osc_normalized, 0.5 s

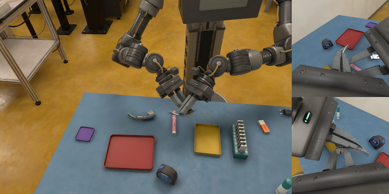R 536 -227 125, 64 51 -58, 72 -66 22, 22. L 575 -236 146, 54 -67 -51, -84 -38 -38, 4. Camera 1117 -345 802, -69 -3 -72, 3 100 -8

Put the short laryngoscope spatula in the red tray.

[0.000, 0.000, 0.000, 0.000, 0.000, 0.000, 0.99, 0.008, 0.002, 0.007, -0.087, 0.291, -0.088, 1.00]
